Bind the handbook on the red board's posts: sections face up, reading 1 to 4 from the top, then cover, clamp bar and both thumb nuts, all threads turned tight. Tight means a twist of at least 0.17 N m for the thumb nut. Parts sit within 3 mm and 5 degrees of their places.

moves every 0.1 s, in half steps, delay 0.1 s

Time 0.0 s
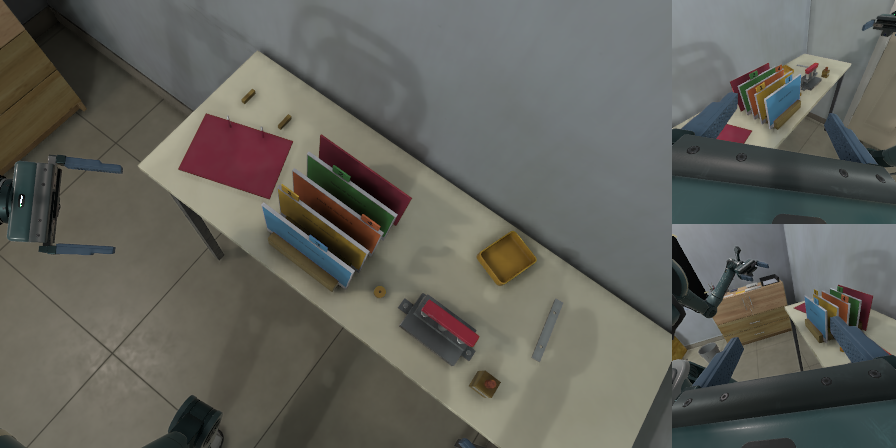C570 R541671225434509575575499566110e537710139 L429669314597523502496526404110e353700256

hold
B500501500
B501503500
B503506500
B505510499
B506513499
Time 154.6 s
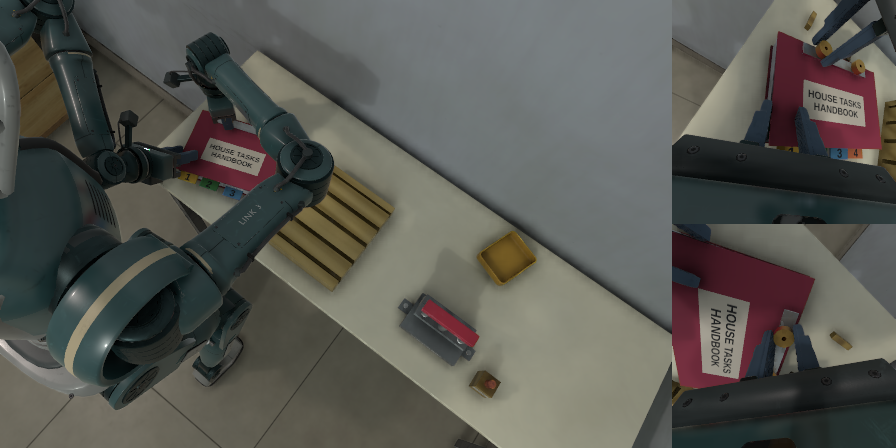C570 R453730391501600500488500599024e497666330 L433731370546570554588473461031e384665406

R500502500501614501500
R500502500500614500500
R500502500500612500500
R500502500501612501500
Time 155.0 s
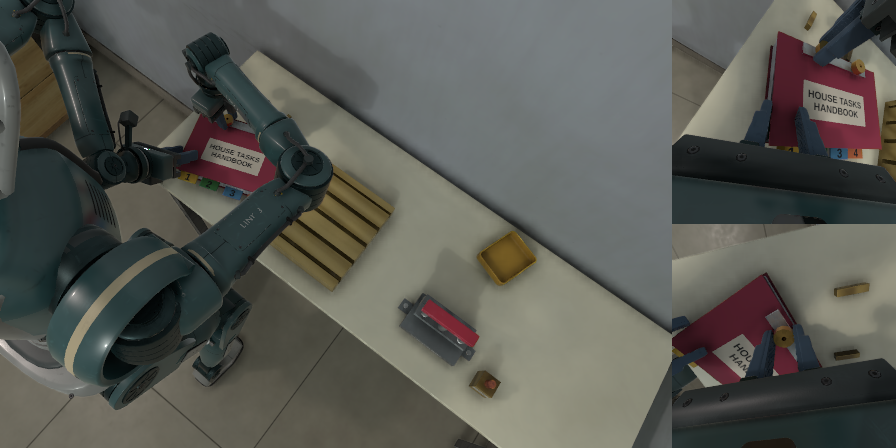C570 R453730391501600500565499576024e496669329 L433731370546570554588473461031e384665406

R500502500501614501500e496524493
R500502500500614503500
R500502500499614501500
R500502500499614501500
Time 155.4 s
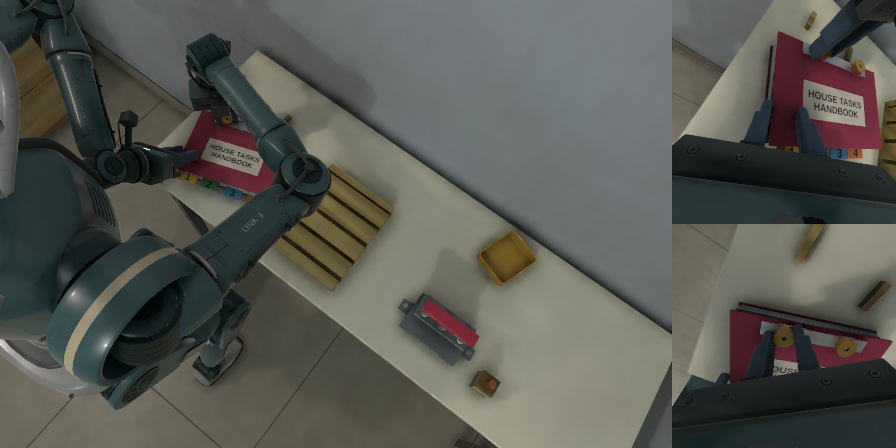C570 R453730391501600500600499505024e495674328 L433731370546570554588473461031e383664406

R501502501500612503500
R503502500501612501500
R503502500501614501500
R503502500499614501500
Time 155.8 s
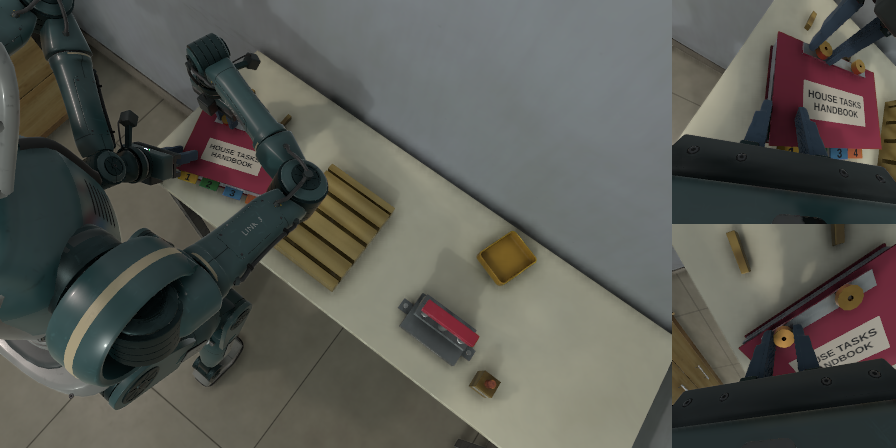C570 R453730391500600501572500430024e494677327 L433731370546570554588473461031e383664406

R503502500499614501500
R503502500500614500500e486530492
R503502500500614500500
R503502500500614500500
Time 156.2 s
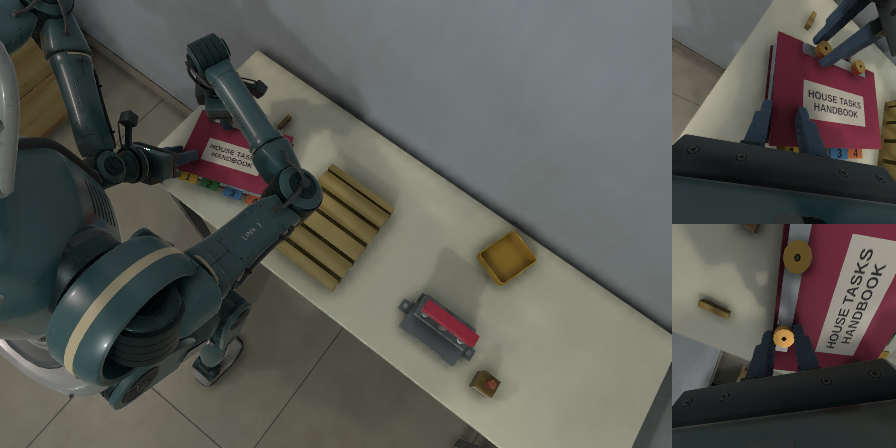C570 R453730391500600500497500400024e492682326 L433731370546570554588473460031e383664406

R503502500500606500500
R503502500500568500500
R503502500500526500500
hold
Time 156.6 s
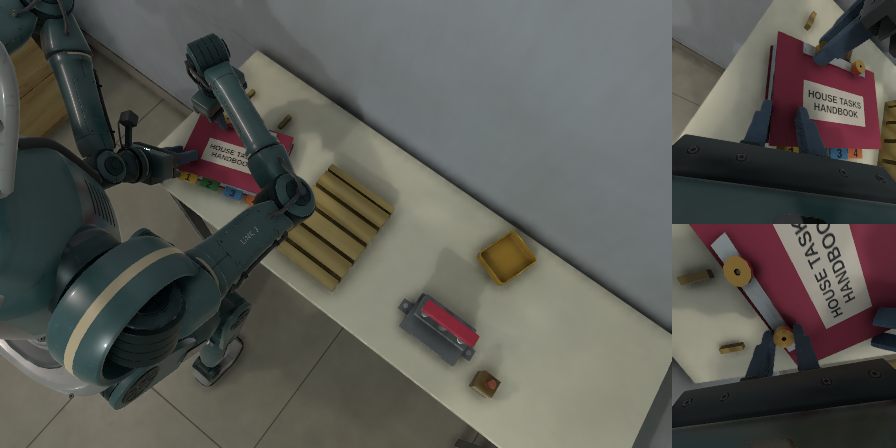C570 R453730391501600500441501419024e489687326 L433731370546570554588473460031e384664406

hold
R501502499500454500510
R501502499500410500507
R501500501500388500500
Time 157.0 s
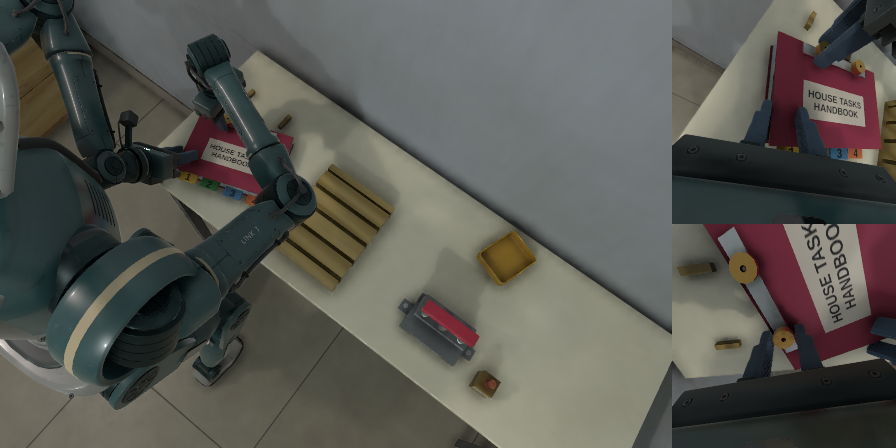C570 R453731390500600500458500409033e489686325 L433731370546570554588473460031e384664406

R500500503500388500500
R500500503500388500500
R500500500500388500500
R500500500500388500500
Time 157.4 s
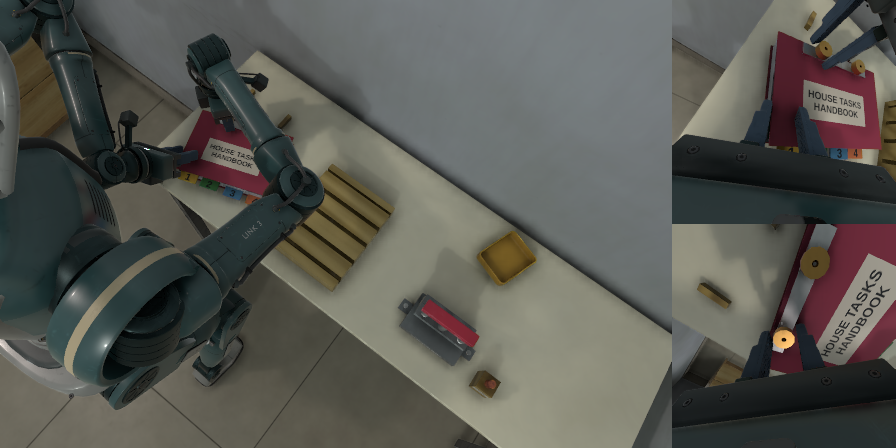C570 R453730391500600500537500407031e493681327 L433731370546570554588473460031e384664406

R500500500500388500500
R499500501500388500500
R500500500500388500500
R500500500500388500500
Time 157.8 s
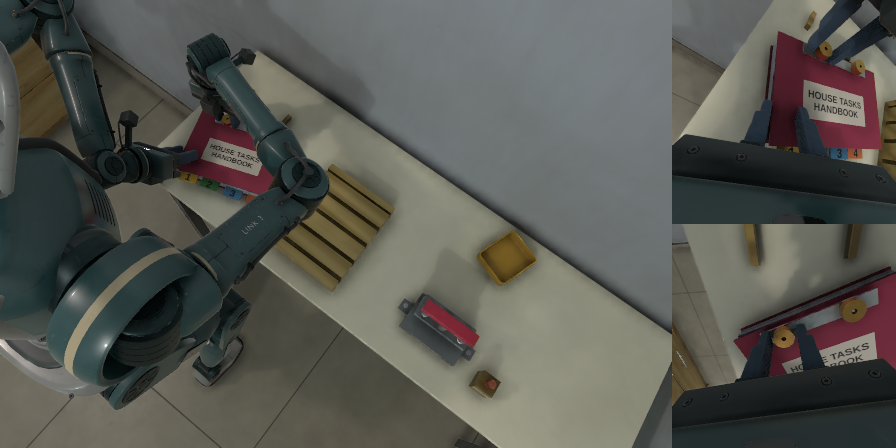C570 R453730390500600500593500463031e495676328 L433731370546570554588473460031e384664406

R501500501501388499500
R501500501501388499500
R500500500500388500500
R500500500500388500500
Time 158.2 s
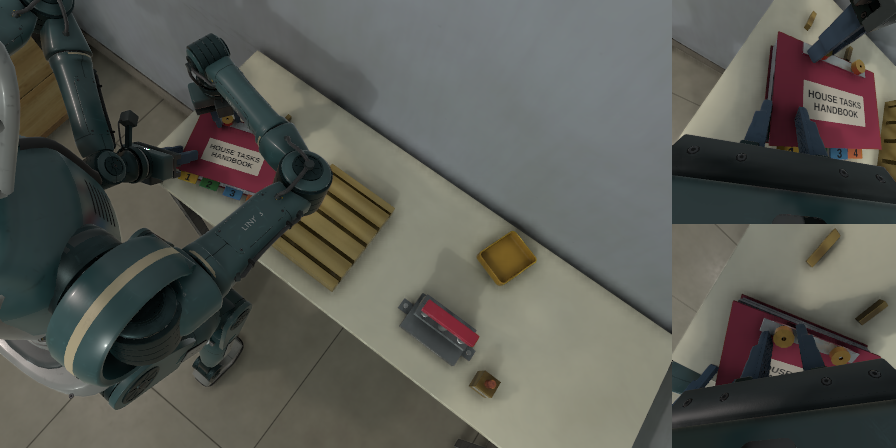C570 R453730390501600501591499542031e496672329 L433731370546570554588473460031e384664406

R501500501499388499500
R500500500499388499500
R499500501500388500500
R500500500500388500500
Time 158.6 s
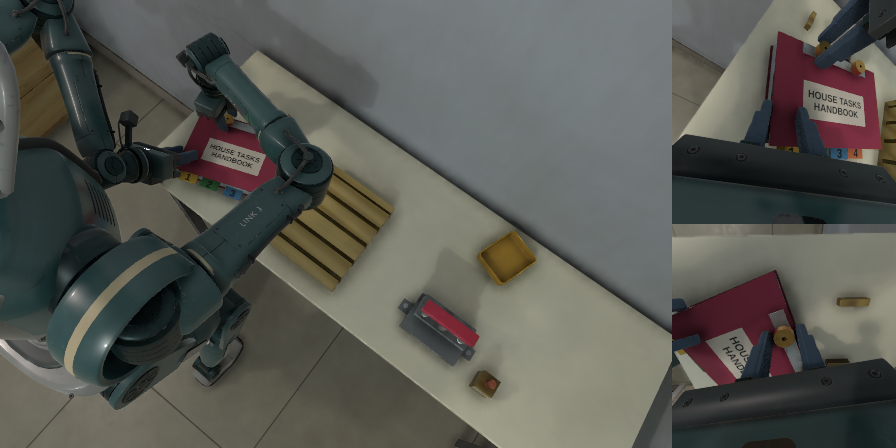C570 R453730390501600500532500595031e497668330 L433731370546570554588473460031e384664406

R501500501500388500500
R501500501500388500500e501494501
R500500500500388500500
R500500500500388500500
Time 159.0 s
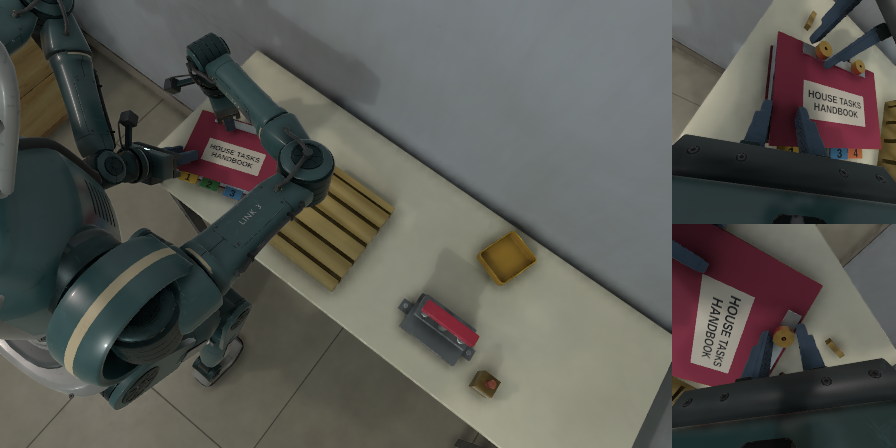C570 R453730391500600500453500588031e497666330 L433731370546570554588473460031e383665406

R500500500501388499500
R501500501501388499500
R500500500499388499500
R501500501499388499500
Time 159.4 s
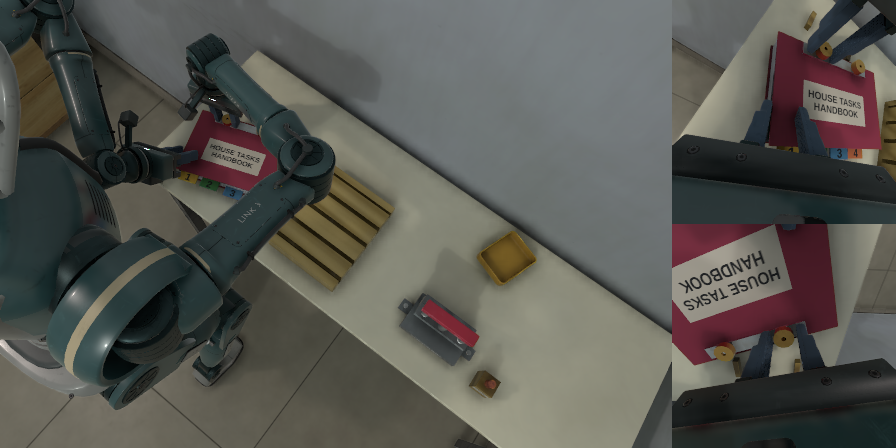C570 R453730390500600501404500527031e498664330 L433731370546570554588473460031e384665406

R499500501500396500500
R500502500500434500500
R500502500500474500500
hold
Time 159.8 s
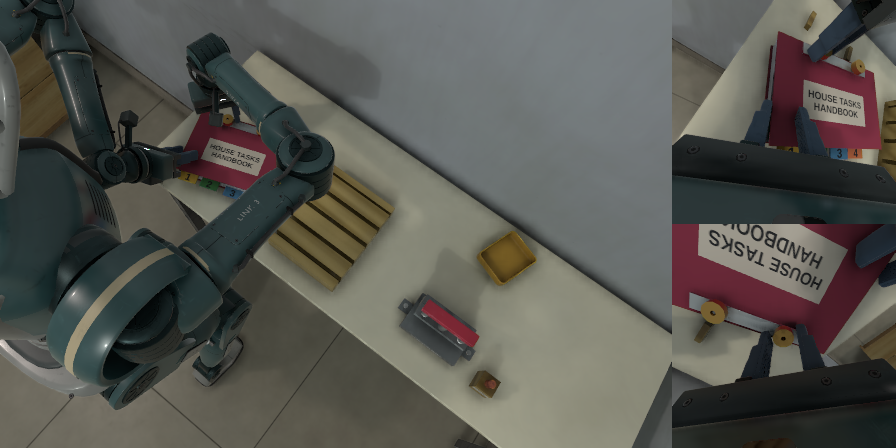C570 R453730390500600500405500468031e497662331 L433731370546570554588473460031e384665406

hold
R500500500500546500489
R500500500500590500500
R501502501500610500500
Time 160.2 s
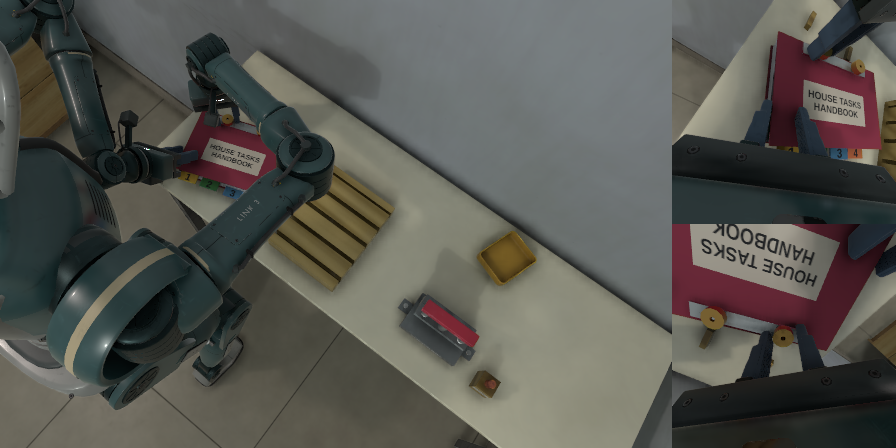C570 R453730391500600501401501488026e497662331 L433731370546570554588473460031e384665406

R500502500499612501500
R500502500500614503500
R500502500501612501494
R500502500500612500500
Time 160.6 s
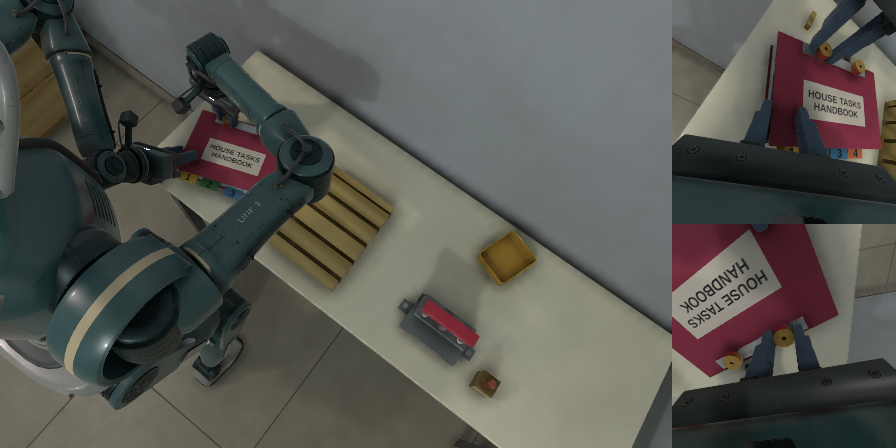C570 R453730391501600501423500564024e497664331 L433731370546570554588473460031e384665406

R500502500500612503500
R500502500500612503500e498520496
R500502500501612501500
R500502500500612500500
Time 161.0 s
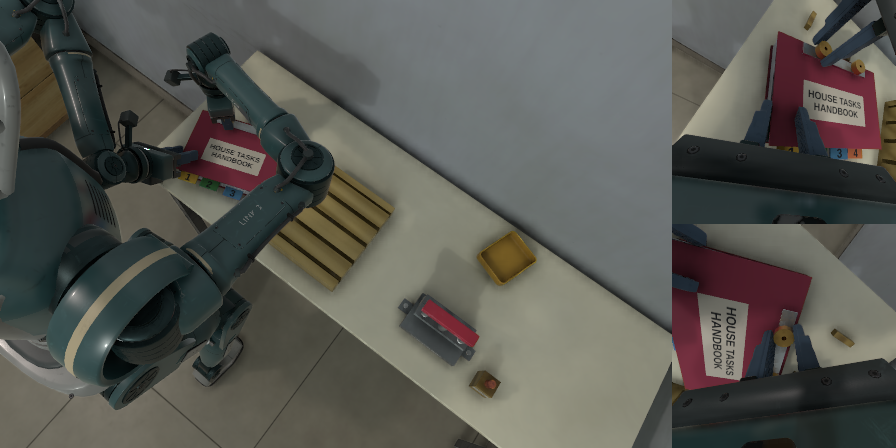C570 R453730391501600500492500600024e497666330 L433731370546570554588473460031e383665406

R500502500500612500500
R500502500500612503500
R500502500500612503500
R500502500501612501500
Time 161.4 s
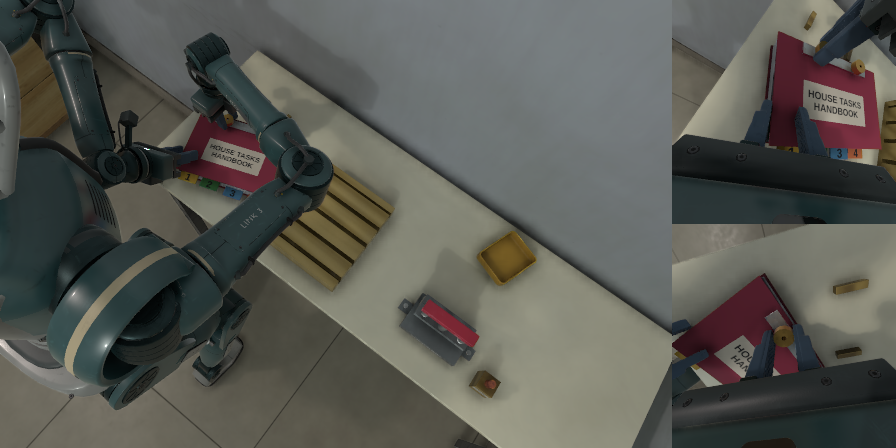C570 R453730391500600500568499574024e497669329 L433731370546570554588473460031e383665406

R500502500500612500500 L499508501
R500502500499612501500e493522496
R500502500499612501500
R500502500500612503500
